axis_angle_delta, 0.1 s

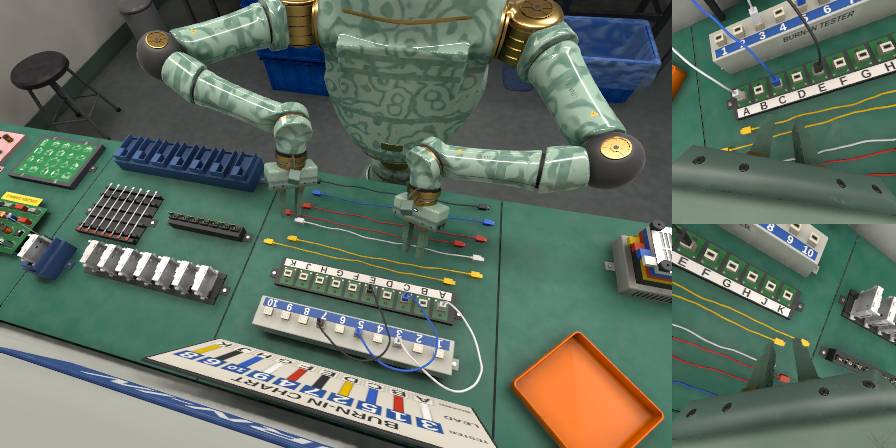R 421 -195 134, 45 -5 -89, 55 -77 32, 26. L 442 103 98, 56 1 -83, -42 -86 -30, 26. Base. Camera 812 88 818, -47 -21 -86, -26 96 -9

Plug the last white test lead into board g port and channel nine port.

right position: -1.0 -0.1 -0.6; rotation: -0.56 0.61 0.56 13.4
left position: -1.5 3.8 0.7; rotation: 0.59 0.59 -0.55 16.4
base: 0.0 0.0 0.0
